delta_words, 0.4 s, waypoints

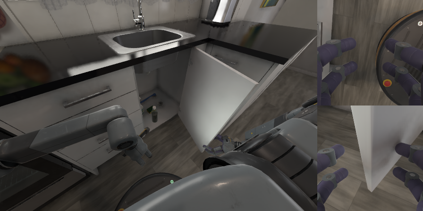R 375 787 356, -72 57 39, 48 -1 88, 80, tips 22 -49 175, 22 50 176, -22 49 175, -22 -49 176. L -98 561 204, 5 99 16, 73 7 -68, 44, tips 22 32 176, 22 -32 176, -22 -31 176, -22 32 176. Camera 1106, 0 72 69, 100 0 0

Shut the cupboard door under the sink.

R left 84 near 23 tipaway 0 close 1t500500500i500499499m500500500r500500500 L right 0 close 1i500500500m500500500r500500501
